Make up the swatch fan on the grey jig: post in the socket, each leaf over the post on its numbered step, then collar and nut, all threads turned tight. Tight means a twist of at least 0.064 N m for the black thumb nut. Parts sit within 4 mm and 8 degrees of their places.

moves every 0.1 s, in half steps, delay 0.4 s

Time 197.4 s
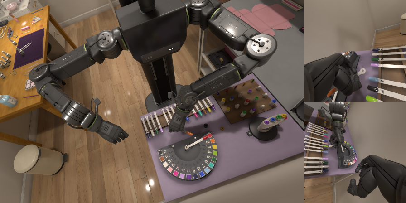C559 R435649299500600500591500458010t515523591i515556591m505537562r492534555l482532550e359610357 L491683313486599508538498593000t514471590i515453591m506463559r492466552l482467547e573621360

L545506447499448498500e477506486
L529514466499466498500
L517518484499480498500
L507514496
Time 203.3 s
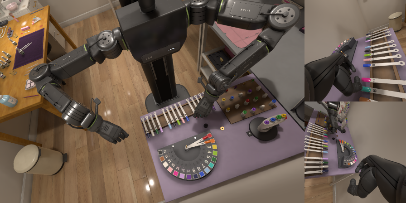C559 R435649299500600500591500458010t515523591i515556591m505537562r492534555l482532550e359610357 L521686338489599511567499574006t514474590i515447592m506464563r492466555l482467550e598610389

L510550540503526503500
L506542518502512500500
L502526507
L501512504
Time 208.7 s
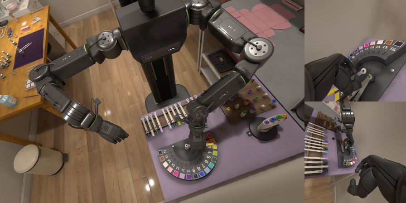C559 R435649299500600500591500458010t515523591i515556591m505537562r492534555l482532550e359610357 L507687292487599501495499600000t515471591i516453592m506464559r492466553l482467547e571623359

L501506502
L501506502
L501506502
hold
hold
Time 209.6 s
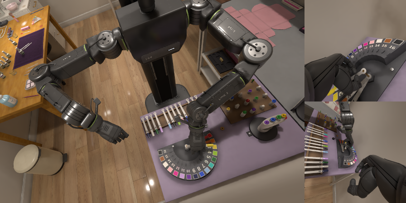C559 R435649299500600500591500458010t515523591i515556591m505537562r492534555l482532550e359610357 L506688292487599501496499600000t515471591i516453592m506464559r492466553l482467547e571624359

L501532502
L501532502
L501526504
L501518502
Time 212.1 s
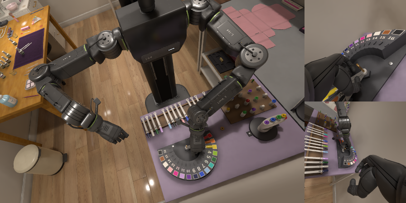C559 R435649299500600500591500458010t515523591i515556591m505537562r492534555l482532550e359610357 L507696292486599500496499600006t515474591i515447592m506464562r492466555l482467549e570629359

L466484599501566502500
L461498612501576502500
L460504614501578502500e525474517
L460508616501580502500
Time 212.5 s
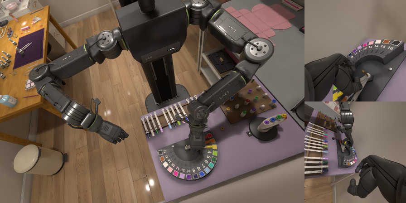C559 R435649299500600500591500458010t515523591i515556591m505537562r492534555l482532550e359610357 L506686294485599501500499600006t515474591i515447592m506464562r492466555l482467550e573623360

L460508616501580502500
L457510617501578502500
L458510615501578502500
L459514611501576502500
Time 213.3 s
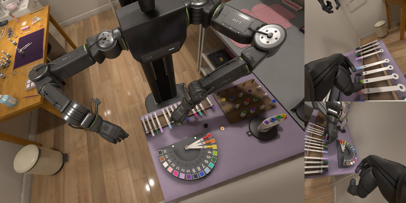C559 R435649299500600500591500458010t515523591i515556591m505537562r492534555l482532550e359610357 L492686332490599513578500563006t515474591i515447592m506464562r492466555l482468550e580615364

L500524508e491514496
L501512504
hold
hold
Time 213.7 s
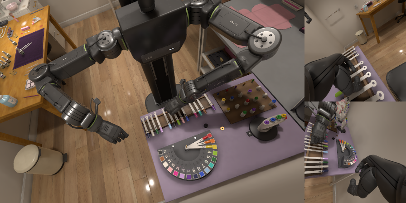C559 R435649299500600500591500458010t515523591i515556591m505537562r492534555l482532550e359610357 L487694345494599516594500535006t515474591i515447592m506464562r492466555l482468550e575615360

hold
L501504502500502500500
L502510500
L502514500
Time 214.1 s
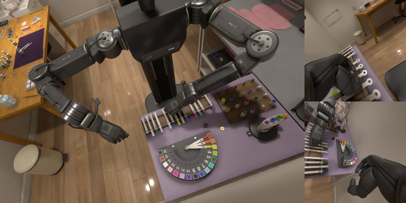C559 R435649299500600500591500458010t515523591i515556591m505537562r492534555l482532550e359610357 L487696345494599516594500535006t515474591i515447592m506464562r492466555l482468550e574616360

L502516500
hold
hold
hold
Lt500496500i500505500
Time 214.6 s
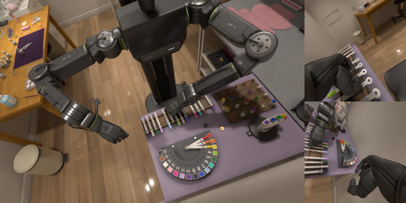C559 R435649299500600500591500458010t515523591i515556591m505537562r492534555l482532550e359610357 L487698345495598516594499534006t515474591i515447592m506464562r492466555l482468550e574617360

hold
Lt500496500i501505500
Lt500497500i501505500
Lt500497500i501505500
Lt500500499i500502499
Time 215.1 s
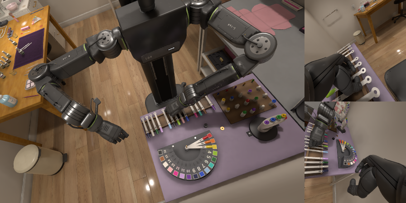C559 R435649299500600500591500458010t515523591i515556591m505537562r492534555l482532550e359610357 L487699345495599516594500534003t515472591i515449592m506464562r492466555l482468550e574618360

L501498504t500500498i500502498m500500498r500500498l501499498
L501492504
L501486502t500497499i500503499m500500498
L500482502m500500498r500499498l500500499
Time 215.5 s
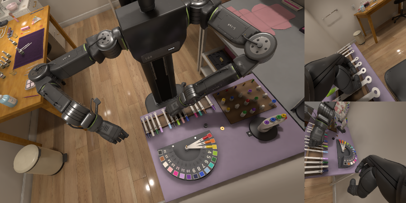C559 R435649299500600500591500458010t515523591i515556591m505537562r492534555l482532550e359610357 L487699345495599516594500534000t515470592i516453593m506464562r492466555l482468550e574618360

L500486502
hold
L501496502
hold
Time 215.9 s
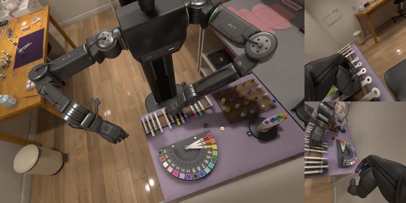C559 R435649299500600500591500458010t515523591i515556591m505537562r492534555l482532550e359610357 L487698345495599516594499534000t515471590i516453592m506464560r492466554l483467548e574617360

hold
L501488502
L501474502
L503452495500496502500
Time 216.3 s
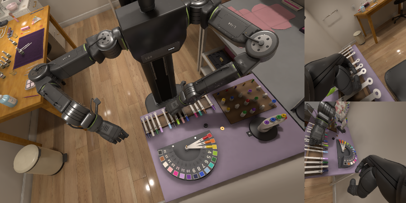C559 R435649299500600500591500458010t515523591i515556591m505537562r492534555l482532550e359610357 L487696345495599516594499534000t514471591i515453592m506464559r492465552l482467548e574616360

L506436483502490500500
L519440449502472500500e514456510
L532456417502454500500
L541476389500438500500
L547488374500430500500
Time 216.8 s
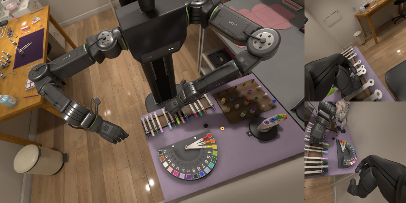C559 R435649299500600500591500458010t515523591i515556591m505537562r492534555l482532550e359610357 L487691344494599516594500535000t514471591i515453592m506464559r492465552l482467548e576611361

L548496368500426498500
L551500366500424498500
L548500370499426498500e483526487
L546500378498430500500e474522481
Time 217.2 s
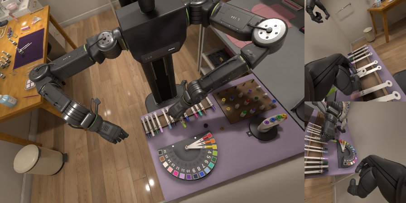C559 R435649299500600500591500458010t515523591i515556591m505537562r492534555l482532550e359610357 L493684329490598515580499560000t514471591i515453592m506464559r492465552l482467548e578609363

L540502395498440500500e469518477
L532506415498452500500
L520514445498468500500
L511520474499482498500
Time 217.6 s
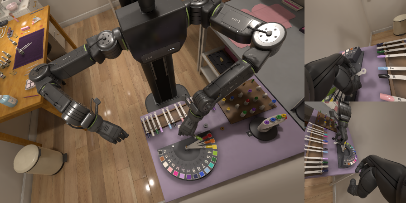C559 R435649299500600500591500458010t515523591i515556591m505537562r492534555l482532550e359610357 L500683308485598512551498586000t514471591i515453592m506464559r492465552l482467548e577612362

L506516491
L502508500
hold
hold
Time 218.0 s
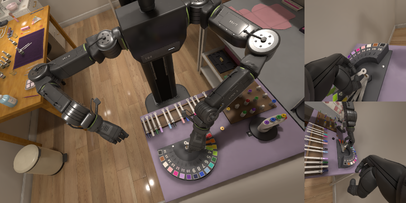C559 R435649299500600500591500458010t515523591i515556591m505537562r492534555l482532550e359609357 L506685291482598506521498598000t514471591i515453592m506464559r492465552l482467548e572616358

hold
L501500502
L501502502
L501504502500502502500
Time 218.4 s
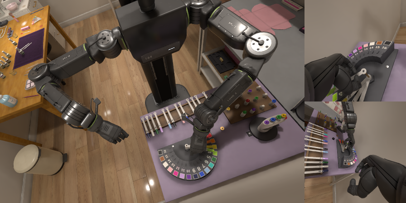C559 R435649299500600500591500458010t515523591i515556591m505537562r492534555l482532550e358609357 L506687291483598506519498598000t514471591i515453592m506464559r492465552l482467548e572617358

L501504502
L501506502
L501506504
L499504504
hold
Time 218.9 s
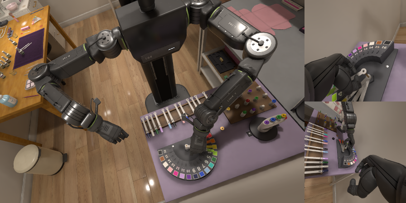C559 R435649299500600500591500458010t515523591i515556591m505537562r492534555l482532550e359609357 L506687291483598506520498598000t514471591i515453592m506464559r492465552l482467548e572617358

hold
hold
L501506502
L501514502
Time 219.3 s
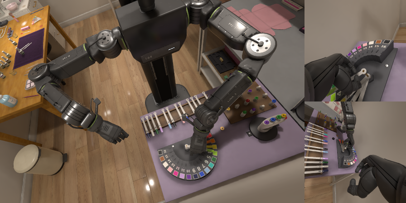C559 R435649299500600500591500458010t515523591i515556591m505537562r492534555l482532550e359609357 L506688291483598506520498598000t514471591i515453592m506464559r492465552l482467548e572618358

L501524502
L501530502
L501530502
L501524502
L501516502500498502500
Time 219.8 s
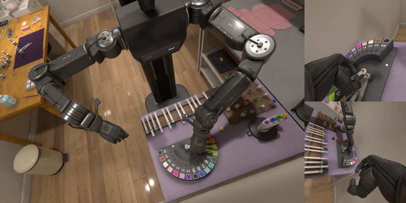C559 R435649299500600500591500458010t515523591i515556591m505537562r492534555l482532550e359609357 L506690291482598506520498598000t514471591i515453592m506464559r492465552l482467548e571619358

L501510502
L501508502
L502504500500500502500
L501502502
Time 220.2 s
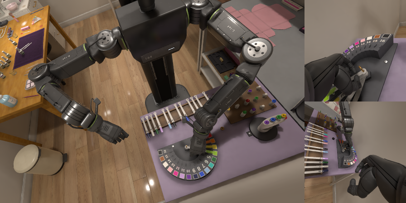C559 R435649299500600500591500458010t515523591i515556591m505537562r492534555l482532550e359609357 L506695291482598506520498598000t514471591i515453592m506464559r492465552l482467548e570622358

L501500502
hold
hold
Lt501499499i500501499
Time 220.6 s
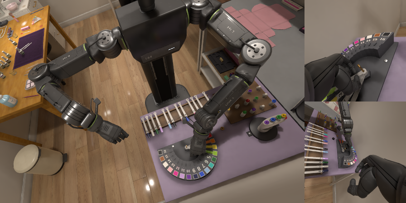C559 R435649299500600500591500458010t515523591i515556591m505537562r492534555l482532550e359609357 L506696291481598506520498598000t514471591i515453592m506464559r492465552l482467548e570624358

Lt499500500i500501500
Lt500501500i500499500
Lt500502500i500498500
Lt500503500i499496500
Lt500503500i499494500m500500502r500500502l500500501
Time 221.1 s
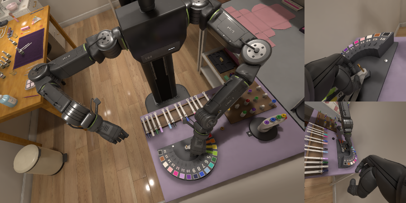C559 R435649299500600500591500458010t515523591i515556591m505537562r492534555l482532550e359609357 L506697291481598506520498598000t514471591i515453592m506464559r492465552l482467548e570624359

Lt500501500
Ll500500501
Li500499499m499500502r500500501l500500501
Ll500500501
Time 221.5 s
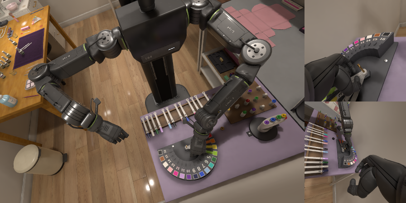C559 R435649299500600500591500458010t515523591i515556591m505537562r492534555l482532550e359609357 L506697291481598506520498598004t514473591i515451592m506464559r492465552l482467548e570624359

L501494502r500501501
L501484502m500500501l500500501e501484496
L501464502
L501438502
L483430516500510500500
L454444544500528500500
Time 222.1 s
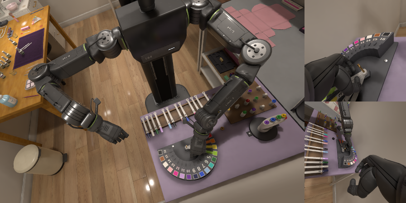C559 R435649299500600500591500458010t515523591i515556591m505537562r492534555l482532550e359609357 L506696291481598506520498598006t514474591i515447591m505464562r492466555l482467549e571623358

L424470571500546500500e492472492
L405490589498558500500e477484484
L394504599498564500500e468492479
L389508602498568500500e459494475
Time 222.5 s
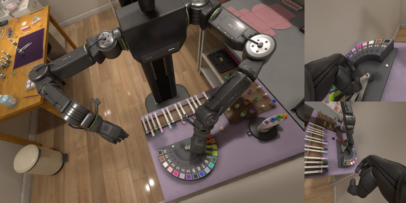C559 R435649299500600500591500458010t515523591i515556591m505537562r492534555l482532550e359610357 L506688291481598506521498598006t514474591i515447591m505464562r492466555l482467550e572618358

L389510604500568500500e446496470
L389508604500568500500e438492468
L391508602500566502500e430496467
L394510599500564502500
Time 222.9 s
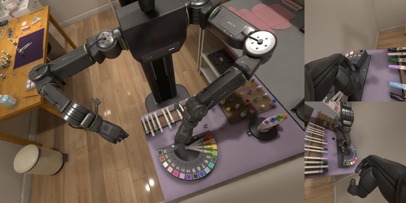C559 R435649299500600500591500458010t515523591i515556591m505537562r492534555l482532550e359610357 L488685307485598511554499584006t514474591i515447591m505464562r492466555l482467550e568614355

L410520584500554502500
L435540562500540500500
L463550538500524500500
L485546519
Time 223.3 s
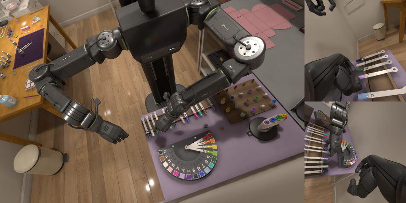C559 R435649299500600500591500458010t515523591i515556591m505537562r492534555l482532550e359610357 L469687324491598515583499556006t514474591i515447591m505464562r492466555l482467550e556613350

L496530509e493534502
hold
hold
hold
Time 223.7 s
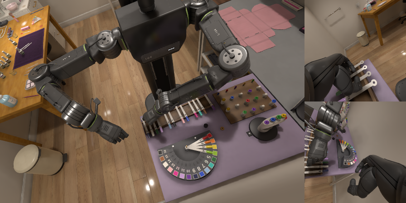C559 R435649299500600500591500458010t515523591i515556591m505537562r492534555l482532550e359610357 L458693334495598517594499535006t514474591i515447591m505464562r492466555l482467550e548619348

L501506502
L504512501500502502500
L504516501
L502514500
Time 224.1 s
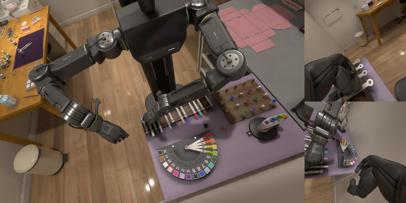C559 R435649299500600500591500458010t515523591i515556591m505537562r492534555l482532550e359610357 L457696334495598517594499535006t514474591i515447591m505464562r492466555l482467550e548621348

L501510502
hold
hold
Lt500498500i500502501
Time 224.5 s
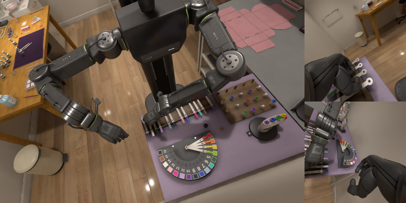C559 R435649299500600500591500458010t515523591i515556591m505537562r492534555l482532550e359610357 L458698334494598517594500534006t514474591i515447591m505464562r492466555l482467550e548622348

Lt500496500i500504501
Li500505500
Lt501497500i501505500
Lt501498500i501505500
Lt500497500i500505500
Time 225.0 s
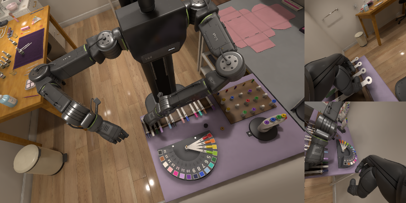C559 R435649299500600500591500458010t515523591i515556591m505537562r492534555l482532550e359610357 L458699334494598517594500534005t514474591i515447591m505464562r492466555l482467550e548623348

Lt500500499i500502499m500500499
Lm500500498r499500499l500500498
L501500502m500500498r500500498
L501494502i500501499m500500498
